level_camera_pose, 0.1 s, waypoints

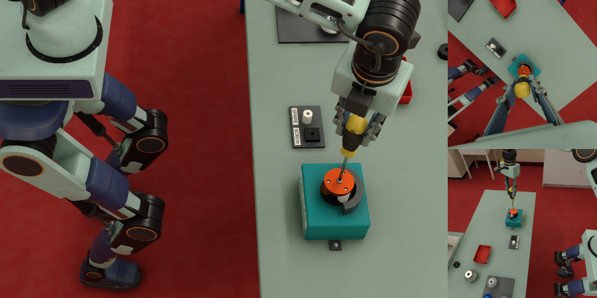R 219 842 580, 5 99 11, 87 1 -49, 32. Base. Camera 1891, 0 84 54, 100 -1 0
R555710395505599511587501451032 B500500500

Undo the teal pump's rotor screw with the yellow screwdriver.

R555711395498600498587501451000
